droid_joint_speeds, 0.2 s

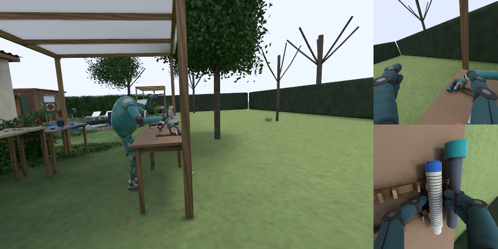R joints 25 49 -14 88 36 -61 26, 563 -433 791, 58 -8 -81, 80 -10 59, 34, tips 0 -26 146, 12 25 147, -12 25 147. L joints 60 54 -19 131 -118 46 -76, 448 19 1263, 54 -84 -7, -82 -51 -25, 126, tips 0 75 145, 12 -74 147, -12 -74 147. Torso joints 481. Base. Camera 112 -2589 1172, 26 96 -13, 96 -27 -4

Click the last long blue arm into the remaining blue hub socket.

[0.00, 0.00, 0.00, 0.00, 0.00, 0.00, 0.00, 0.81, 0.000, 0.013, 0.000, 0.000, -0.013, 0.000, 0.000, -0.013, 0.000, 0.00, 0.00, 0.00, 0.00, 0.00, 0.00, 0.00, 0.00, 0.000, 0.000, 0.000, 0.000, 0.000, 0.000, 0.000, 0.000, 0.000, 0.000, 0.000, 0.000, 0.00]
